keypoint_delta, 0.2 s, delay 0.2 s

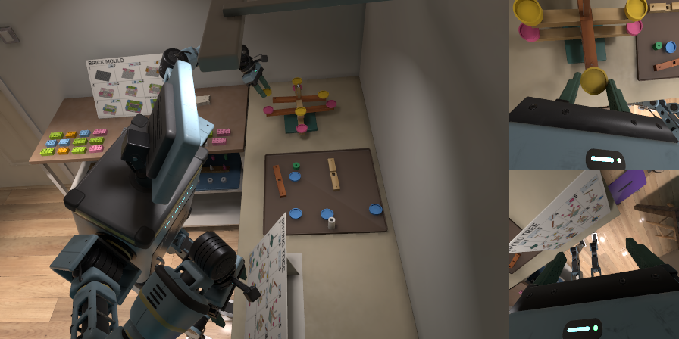R -164 871 367, 0 100 0, -40 0 -92, 110. L -87 1073 1397, 46 88 -16, -31 -1 -95, 47. Base. Camera 1274, -9 75 66, 99 12 0

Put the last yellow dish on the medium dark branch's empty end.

R500500500 L536505497503500508497500493 B500500500
